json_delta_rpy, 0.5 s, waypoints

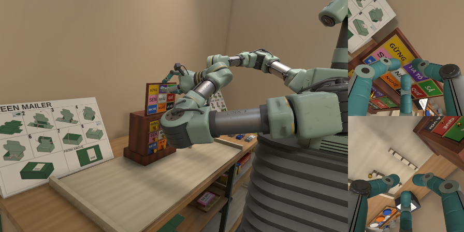R 545 -238 243, 30 0 -95, 95 4 30, 24, tips 0 -20 146, 18 10 146, -18 10 147. L 598 0 358, 95 -10 -29, 27 -17 95, 22, tips 0 19 147, 16 -9 147, -16 -10 146. Base. Camera 161 772 456, 43 -87 -24, -88 -47 9

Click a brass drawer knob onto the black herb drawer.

{"right": {"position": {"x": -10.5, "y": -108.9, "z": -99.2}, "rotation": {"roll": -3.3, "pitch": 12.4, "yaw": 31.7}, "thumb": {"thumb_x": 0.0, "thumb_y": -0.6, "thumb_z": 0.5}, "index": {"index_x": 0.1, "index_y": 0.1, "index_z": 0.0}, "middle": {"middle_x": -0.4, "middle_y": -0.2, "middle_z": -0.4}}, "left": {"position": {"x": 45.7, "y": -1.8, "z": 47.0}, "rotation": {"roll": -2.1, "pitch": 32.8, "yaw": 1.6}, "thumb": {"thumb_x": 0.0, "thumb_y": -0.1, "thumb_z": 0.0}, "index": {"index_x": 0.4, "index_y": -0.1, "index_z": 0.1}, "middle": {"middle_x": -0.1, "middle_y": -0.3, "middle_z": -0.1}}, "base": {"forward": -0.1, "left": 0.0, "turn_left": 0.0}}
